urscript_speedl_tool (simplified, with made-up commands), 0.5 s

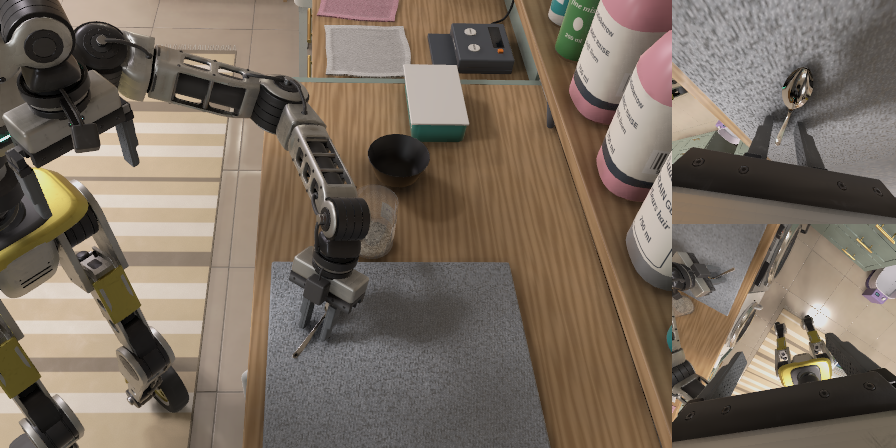R -274 605 576, 0 100 0, -69 0 -72, 110. L -2 962 604, -19 94 -28, 83 0 -56, 30. Camera 978, 2 76 65, 100 -3 0

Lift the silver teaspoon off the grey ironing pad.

right: speedl(in_tool([0.000, 0.000, 0.000, 0.00, 0.00, 0.00]), a=5)
right: rq_move(0)
left: speedl(in_tool([-0.008, 0.000, -0.007, -0.01, 0.98, 0.00]), a=5)
left: rq_move(186)
